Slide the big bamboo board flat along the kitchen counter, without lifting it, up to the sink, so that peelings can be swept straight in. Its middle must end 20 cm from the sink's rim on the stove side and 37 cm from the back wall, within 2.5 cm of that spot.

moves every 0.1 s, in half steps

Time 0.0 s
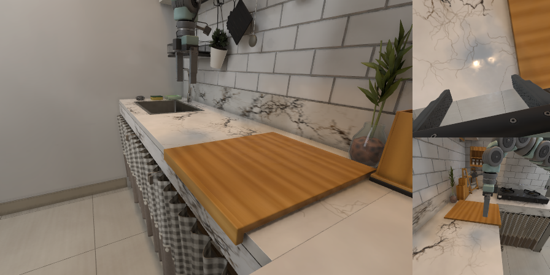C518 R481512448500600500549500413110e447436404

hold
B500495496
B500482487
B500466476
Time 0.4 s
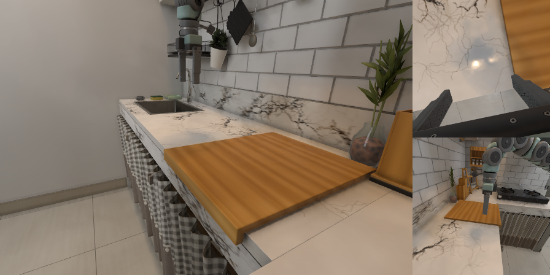C518 R486512440500600500547500411110e450436400

B501454468
B502449464
B502452466
B502462473
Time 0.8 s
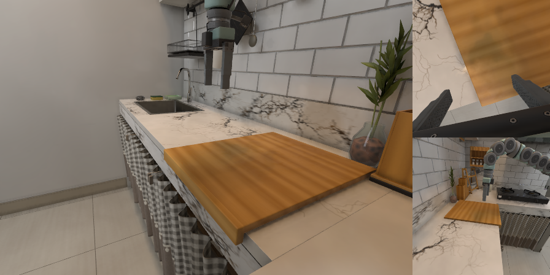C518 R509512404500600500537500407110e468436370

B502477483
hold
hold
hold
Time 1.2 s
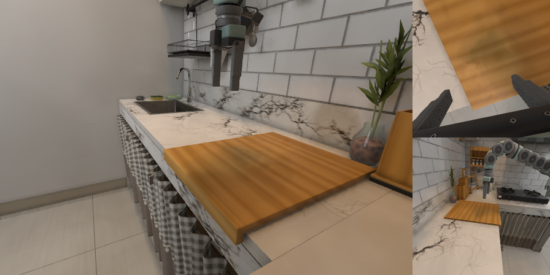C518 R513512399500600500535500406110e473436361

hold
hold
hold
R511504490502498495460
R524508475505498489460
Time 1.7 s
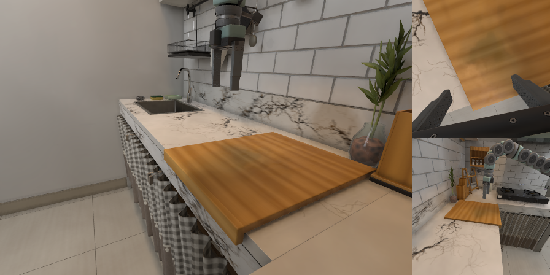C518 R513512398502600501536500407110e473437359

R536514459507496484460
R543516456511496481500
R550518450513496475500
R556518442514494473460
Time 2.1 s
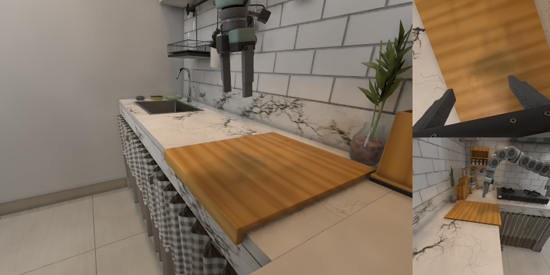C518 R522515389516599507538500408093e473445344

R550516445513494475460
R535510465510496482460
R519504482507498490460
R514498497504496491460
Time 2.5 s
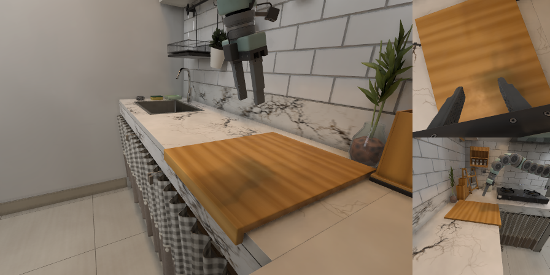C518 R530518381528595514541501409057e470450332

R515494500504494491460
R512500492503498493460
R511508479503502497461e470602533
R509518475503504497500e471590531
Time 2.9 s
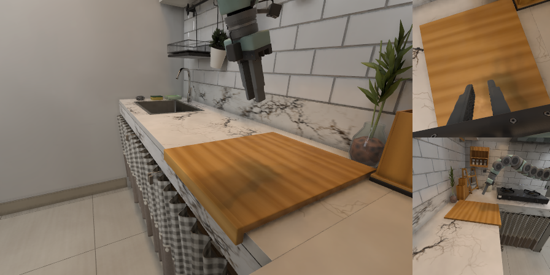C518 R532517380532593517544501410026e468459332

R510518472502504496500e476560520
R511512479500500496500e484534512
R511504490501498494500e487522510
R515506487503498493500e485528509
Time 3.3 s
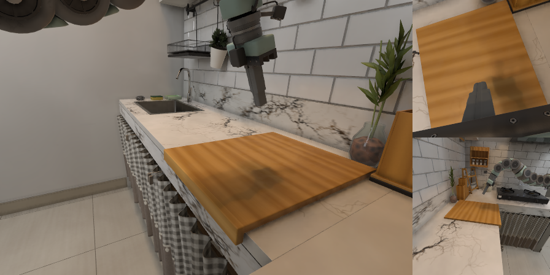C518 R535519376536591519543502410000e464469335

R529510469506498485500e477544507
R543516456509496480500e470562509
R552518442511496474500e473574506
R562520433514496469500e483588495
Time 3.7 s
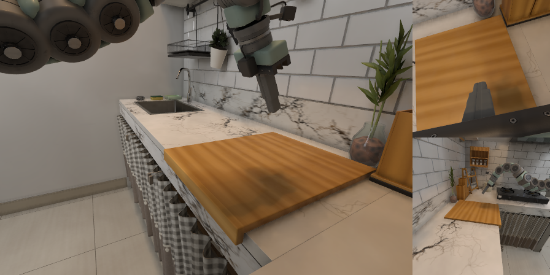C518 R543522368546585526546502411000e459480336

R564522428511496470500e498578471
R566522424507496479500
R567522422504498486500
R568522420
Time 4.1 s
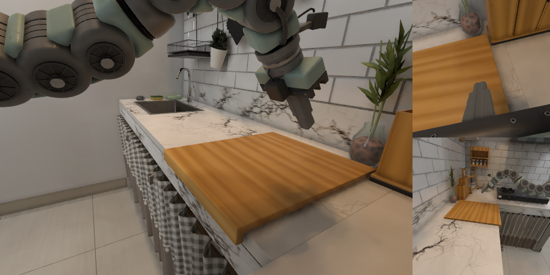C518 R557527352558575532549500413000e463491325

R562522424
R559518430
R545518443
R530512461
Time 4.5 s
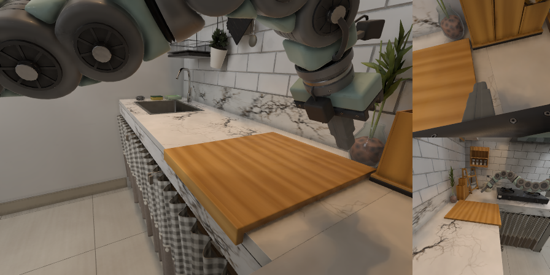C518 R568531337559574532548499413000e472490308

R517508477
hold
hold
hold
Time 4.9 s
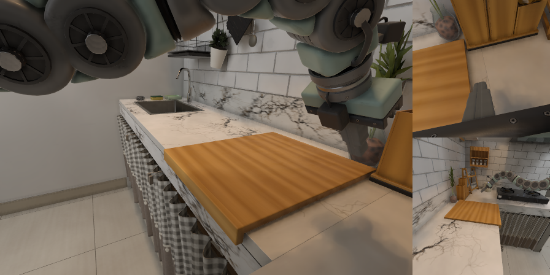C518 R570532334558574532549500413000e474490304

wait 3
R502498501
hold
hold
R499500502
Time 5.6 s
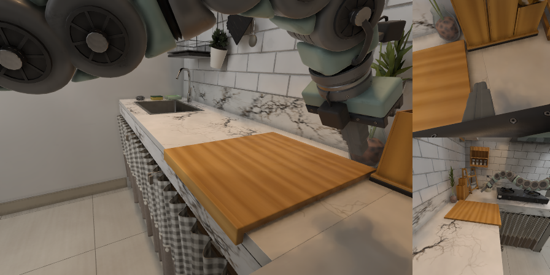C518 R571532334559574532548500413000e474490304

hold
hold
hold
R501508498e502506496
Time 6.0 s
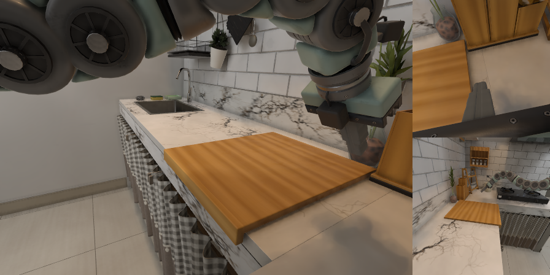C518 R571532335559574532548500413000e474490305

R500524500e502520496
R500540500e501538498
R500550500e500548500
R501556498e498552499
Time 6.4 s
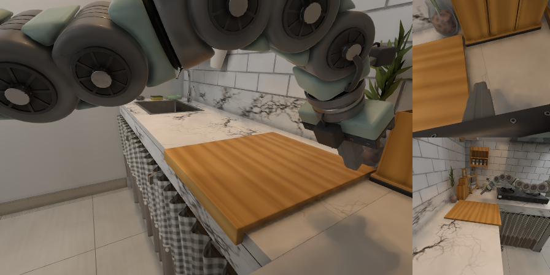C518 R571541335559574532548500412000e474497304

R498552499e498550499
R498546499e500546500
R500542500e500544500
R500544500e501544498
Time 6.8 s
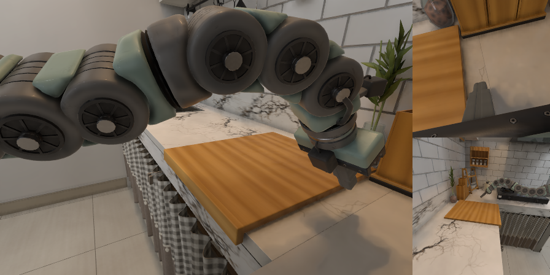C518 R571551335559574532548500413000e474507304

R500542500e500544500
R500530500e502536501
R500512500
hold
